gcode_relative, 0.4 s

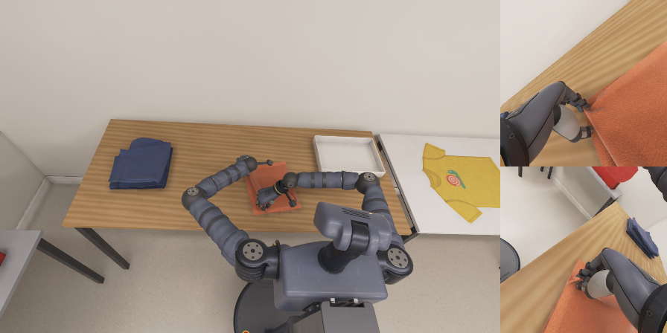R 411 144 30, 0 0 -100, -22 97 0, 1, tips 14 34 125, 22 51 126, 1 51 126, -13 47 122, -27 49 109. L 637 231 29, 2 1 -100, -99 -16 -2, 35, tips 9 -14 124, 21 -65 129, 5 -62 126, -12 -89 125, -30 -94 107. Base. Camera -177 284 1152, 60 -5 -80, 1 -100 7

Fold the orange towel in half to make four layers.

T1 G91 G1 X0.0 Y0.0 Z0.0 A0.0 B0.0 C0.0 S0.0
T2 G91 G1 X0.0 Y0.0 Z0.0 A0.0 B0.0 C0.0 S46.1
T2 M100 (index) 0.5 -5.9 0.0
T2 M100 (middle) -0.3 -9.8 0.6
T2 M100 (ring) -0.5 -9.5 -2.9
T2 M100 (little) 0.4 -2.8 -1.2
